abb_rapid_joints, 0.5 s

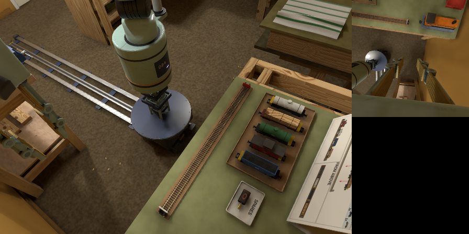R joints 60 29 72 0 79 -60, 441 -712 348, 0 -1 -100, 0 -100 1, 50. Torso joints 154. Camera 849 -725 760, -39 41 -82, 82 56 -11
MoveAbsJ [59.9,28.6,72.4,-0.4,78.8,-59.8], vmax, fine, tool0;
g_MoveTo 50.3;
Set_torso [154.0];

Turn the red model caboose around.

MoveAbsJ [54.4,26.8,75.5,-0.2,77.7,-54.3], vmax, fine, tool0;
